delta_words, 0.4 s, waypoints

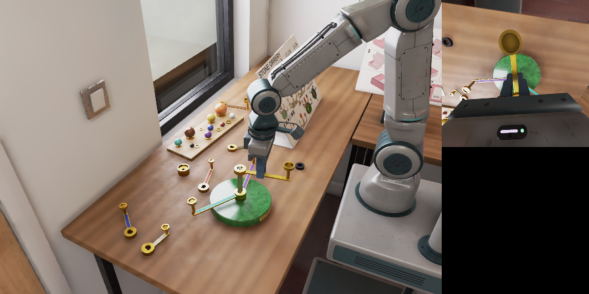R 87 618 749, 0 100 0, -30 0 -95, 11. Base. Camera 758, -2 58 81, 100 3 0

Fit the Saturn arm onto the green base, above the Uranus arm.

R down 46 near 1 tipaway 0 close 11 B500500500
